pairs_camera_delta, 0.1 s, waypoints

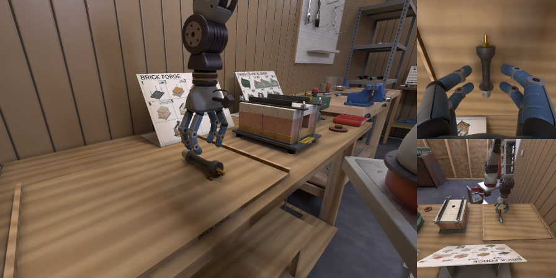R -11 11 510, -2 93 36, -75 23 -63, 50, tips 18 -33 147, 18 33 147, -18 33 147, -18 -33 146. Base. Camera 1096, -1 -94 -34

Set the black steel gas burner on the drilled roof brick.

position x=-1 y=+45 z=+19 rotation rx=-0.2 ry=+0.7 rz=+0.4 grip=-14 thumb thumb_x=+0 thumb_y=+7 thumb_z=+0 index index_x=+0 index_y=-8 index_z=+0 middle middle_x=+0 middle_y=-8 middle_z=+0 ring ring_x=+0 ring_y=+8 ring_z=+0 | base forward=+0 left=+0 turn_left=+0.0
